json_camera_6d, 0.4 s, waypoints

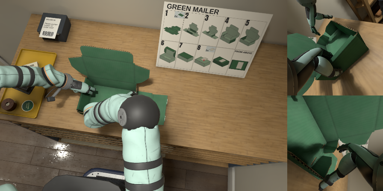R -54 55 908, 48 43 77, 34 -89 29, 81, tips 13 -19 99, 18 98 99, 4 99 100. L -254 -14 978, 1 21 98, -100 -8 2, 20, tips 13 -25 105, 18 -56 105, 4 -57 105. Base. Camera 950, 0 -35 -94
{"right": {"position": [-0.054, 0.055, 0.908], "rotation": [-0.811, -0.121, 0.573, 0.341, -0.893, 0.294], "gripper": 0.081, "thumb": [0.013, -0.019, 0.099], "index": [0.018, 0.098, 0.099], "middle": [0.004, 0.099, 0.100]}, "left": {"position": [-0.254, -0.014, 0.978], "rotation": [-0.080, 0.975, -0.209, -0.997, -0.076, 0.024], "gripper": 0.020, "thumb": [0.013, -0.025, 0.105], "index": [0.018, -0.056, 0.105], "middle": [0.004, -0.057, 0.105]}, "base": [0.000, 0.000, 0.000]}

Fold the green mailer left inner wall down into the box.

{"right": {"position": [-0.054, 0.058, 0.925], "rotation": [-0.825, -0.085, 0.559, 0.336, -0.868, 0.365], "gripper": 0.081, "thumb": [0.013, -0.020, 0.098], "index": [0.018, 0.098, 0.099], "middle": [0.004, 0.097, 0.101]}, "left": {"position": [-0.254, -0.013, 0.979], "rotation": [-0.079, 0.975, -0.209, -0.997, -0.076, 0.024], "gripper": 0.018, "thumb": [0.013, -0.026, 0.104], "index": [0.018, -0.057, 0.105], "middle": [0.003, -0.057, 0.105]}, "base": [0.000, 0.000, 0.000]}
